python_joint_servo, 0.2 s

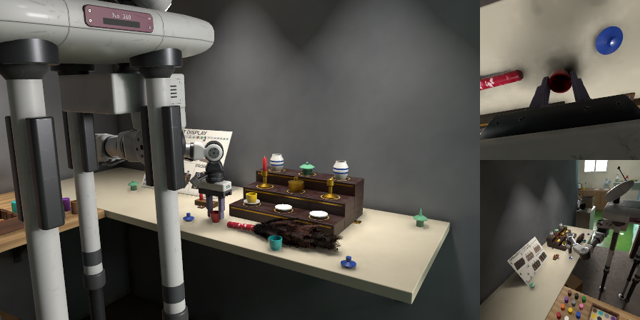R joints -85 83 101 133 102 87 128, 565 101 27, 0 0 -100, -4 100 0, 38. Torso joints 647. Base. Camera -444 -776 485, 78 59 -20, 60 -80 -2
arm.servo_j([-1.483, 1.452, 1.761, 2.329, 1.787, 1.516, 2.242])
arm.gripper.move(0.038)
torso.move(0.647)
base.move(0.000, 0.000, 0.000)

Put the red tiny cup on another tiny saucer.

arm.servo_j([-1.473, 1.474, 1.715, 2.340, 1.739, 1.535, 2.229])
arm.gripper.move(0.000)
